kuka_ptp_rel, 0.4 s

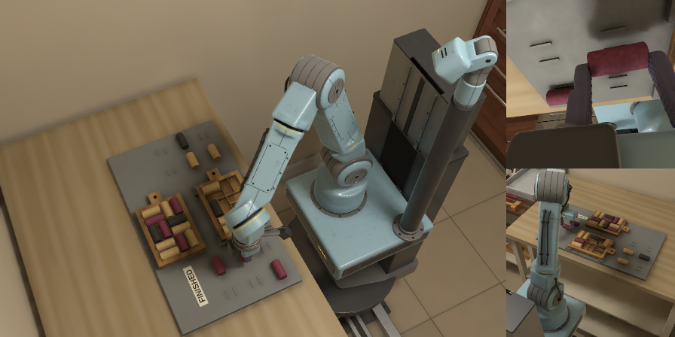R joints 4 15 31 118 -26 58 17, 429 150 62, 0 0 -100, 1 -100 0, 47. Torso joints 379. Camera 703 745 1408, -25 -50 -83, -90 43 0

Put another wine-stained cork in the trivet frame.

PTP_REL {A1 10.23, A2 -9.92, A3 -2.83, A4 5.12, A5 5.44, A6 3.65, A7 -17.35}
GRIP(37.5)
